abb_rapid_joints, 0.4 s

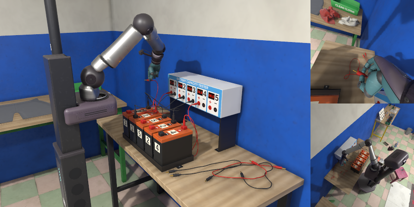R joints 27 47 61 94 -22 50 -30, 493 187 1119, -25 -15 -96, 37 90 -24, 0, tips 18 37 105, 19 56 107, 7 45 62, -10 43 56, -22 42 51. Torso joints 829. Base. Camera -312 -1192 1502, 49 81 -32, 85 -53 -2
MoveAbsJ [27.3,47.1,60.9,93.8,-22.2,49.6,-30.4], vmax, fine, tool0;
g_MoveTo 0.0;
Set_thumb [18.2,36.7,105.2];
Set_index [18.7,56.2,107.4];
Set_middle [6.7,44.9,62.3];
Set_ring [-10.0,42.6,56.2];
Set_little [-22.0,42.1,51.0];
Set_torso [828.8];
Set_base [0.0,0.0,0.0];

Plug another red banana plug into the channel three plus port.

MoveAbsJ [31.9,33.1,54.3,103.8,-16.0,36.5,-6.0], vmax, fine, tool0;
g_MoveTo 0.3;
Set_thumb [20.4,58.2,91.4];
Set_index [23.7,34.2,89.4];
Set_middle [6.7,44.9,62.2];
Set_ring [-10.5,42.1,56.6];
Set_little [-21.4,41.3,50.9];
